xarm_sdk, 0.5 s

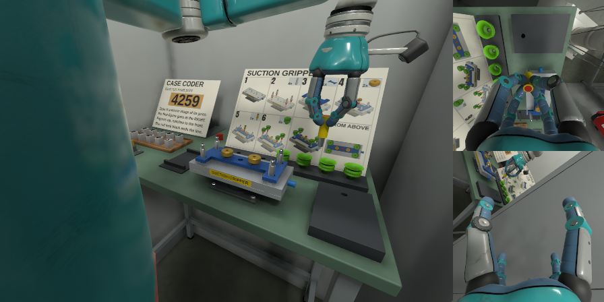R 420 -253 300, 39 91 -16, 91 -36 20, 126, tips 0 -73 123, 72 0 123, 0 72 123, -72 0 123. L 450 267 176, 0 0 -100, -29 -96 0, 10, tips 0 11 122, 12 0 123, 0 -12 122, -11 0 123. Base. Head 59 23. Camera 124 79 255, 47 79 -40, 86 -52 0
right.set_servo_cartesian([419.8, -252.5, 299.9, 129.1, -74.8, 118.6])
right.set_gripper_position(850)
right.move_thumb(0.0, -72.6, 123.2)
right.move_index(72.4, 0.0, 123.3)
right.move_middle(0.0, 72.4, 123.3)
right.move_ring(-72.4, 0.0, 123.3)
left.set_servo_cartesian([449.6, 266.9, 176.2, -179.9, 0.2, -16.8])
left.set_gripper_position(65)
left.move_thumb(0.0, 11.3, 122.3)
left.move_index(11.7, 0.0, 123.0)
left.move_middle(0.0, -11.7, 122.3)
left.move_ring(-11.2, 0.0, 122.5)
base.move(0.0, 0.0, 0.0)
head.move(59.0, 23.4)

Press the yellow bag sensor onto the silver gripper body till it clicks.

right.set_servo_cartesian([419.9, -252.5, 299.9, 129.0, -74.8, 118.6])
left.set_servo_cartesian([373.0, 349.6, 183.8, -180.0, 0.6, -16.7])
left.set_gripper_position(0)
left.move_thumb(0.0, -2.8, 114.3)
left.move_index(-10.3, 0.0, 108.9)
left.move_middle(0.0, 9.4, 109.3)
left.move_ring(9.9, 0.0, 109.5)
